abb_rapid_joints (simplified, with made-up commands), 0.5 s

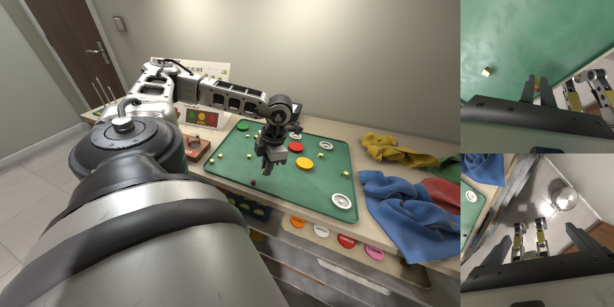R joints 133 40 -103 104 -55 98 -117, 372 -156 315, 0 0 -100, 0 -100 0, 110. L joints 87 80 -98 121 -96 81 26, 347 337 53, 0 0 -100, -27 -96 0, 13. Torso joints 381. Base. Head 63 42. Camera 79 74 441, 34 66 -67, 89 -46 0
T_ROB_R: MoveAbsJ [133.0,40.5,-102.5,104.5,-54.9,97.8,-117.2], v10, fine, tool0;
T_ROB_R: g_MoveTo 110.0;
T_ROB_L: MoveAbsJ [87.2,79.9,-97.9,121.2,-96.0,81.0,25.9], v10, fine, tool0;
T_ROB_L: g_MoveTo 12.8;
Set_torso [380.6];
Set_base [0.0,0.0,0.0];
Set_head [62.5,41.7];

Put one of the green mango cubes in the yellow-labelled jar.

T_ROB_R: MoveAbsJ [132.9,40.4,-102.0,104.0,-54.8,98.4,-117.2], v10, fine, tool0;
T_ROB_L: MoveAbsJ [93.6,103.2,-96.2,116.0,-91.8,88.1,17.7], v400, fine, tool0;
T_ROB_L: g_MoveTo 10.4;
Set_torso [377.3];
Set_base [-0.2,0.1,0.0];
Set_head [62.4,41.7];
